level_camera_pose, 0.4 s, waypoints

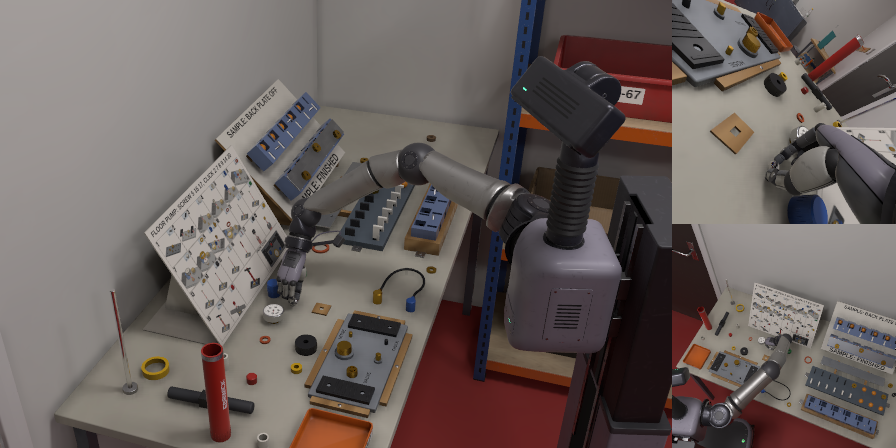R -92 1111 1448, 0 100 0, -39 0 -92, 3, tips 12 28 105, 13 49 105, 5 37 60, -8 34 53. Base. Camera 1126, 0 53 85, 100 0 0
R477778612500600500461500408003t500500500i500500500m500500500r500500500 B500500500

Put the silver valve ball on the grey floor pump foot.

R477771612500600500461500408000t501509497i501491497m500500497r500500498
